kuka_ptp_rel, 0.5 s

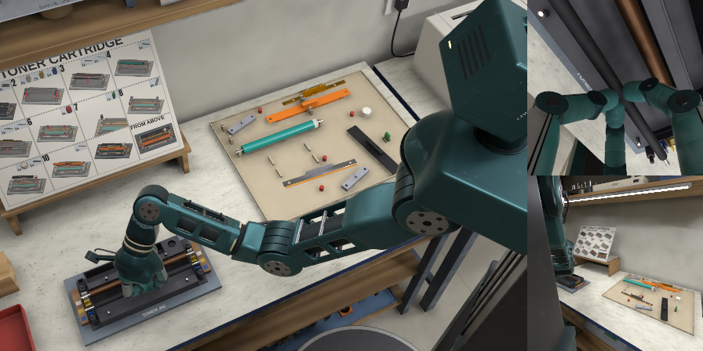R joints -18 33 76 37 -93 117, 533 217 69, 0 -1 -100, -2 -100 1, 3, tips 0 -6 147, 14 8 151, -7 4 149. Torso joints 661. Base. Camera 36 581 1252, 30 -51 -80, -85 -53 3

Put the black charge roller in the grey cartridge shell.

PTP_REL {A1 -0.06, A2 -0.04, A3 -1.95, A4 -0.06, A5 1.63, A6 -1.16}
GRIP(26.7)
